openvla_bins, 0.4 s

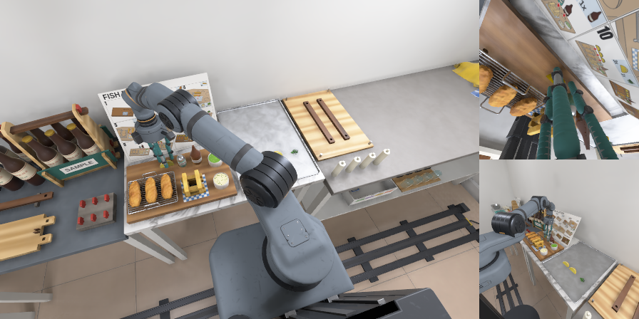R -314 3 910, 6 70 71, -28 -67 68, 42. Base. Camera 803, 0 -55 -84

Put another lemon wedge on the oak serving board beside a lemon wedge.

131 110 102 128 128 128 83 128 128 128
